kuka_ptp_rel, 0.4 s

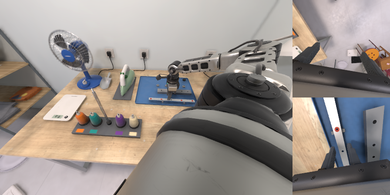R joints 89 101 -115 101 -95 64 -33, 272 -530 56, 0 0 -100, 57 -82 0, 32. L joints -19 127 30 93 126 -94 21, 400 366 396, 0 0 -100, 0 100 0, 110. Torso joints 445. Base. Head -51 45. Camera 91 -63 521, 44 -55 -71, -78 -63 0

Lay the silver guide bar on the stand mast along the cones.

R: PTP_REL {A1 -2.31, A2 -2.63, A3 -2.78, A4 -2.11, A5 0.32, A6 -5.23, A7 0.59}
